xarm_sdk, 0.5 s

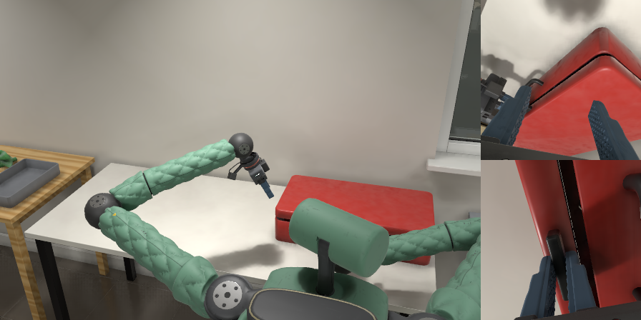R 695 8 131, 100 1 -2, -2 0 -100, 12. L 629 304 280, 20 -41 -89, 88 47 -2, 59. Base. Camera -812 -110 1146, 84 30 -44, 33 -95 -3
right.set_servo_cartesian([694.8, 7.9, 131.1, -91.3, 0.0, -89.5])
right.set_gripper_position(94)
left.set_servo_cartesian([628.6, 304.3, 280.4, -178.5, 27.2, 118.8])
left.set_gripper_position(460)
base.move(0.0, 0.0, 0.0)

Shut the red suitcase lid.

right.set_servo_cartesian([695.3, 8.7, 120.1, -89.2, -0.3, -89.6])
right.set_gripper_position(72)
left.set_servo_cartesian([628.7, 304.1, 280.4, -178.5, 27.1, 118.8])
